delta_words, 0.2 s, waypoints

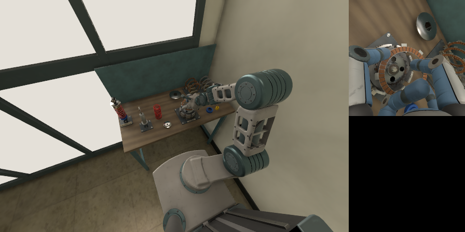R 110 635 571, -24 79 57, 85 -11 51, 94, tips 0 -54 157, 22 0 158, 0 59 158, 24 0 98. Base. Camera 749, 0 81 59, 100 0 0

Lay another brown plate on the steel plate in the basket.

R left 4 down 13 near 9 tipnear 4 cw 7 tipleft 5 close 15t500516497i500500500m500478497r500500501 B500500500
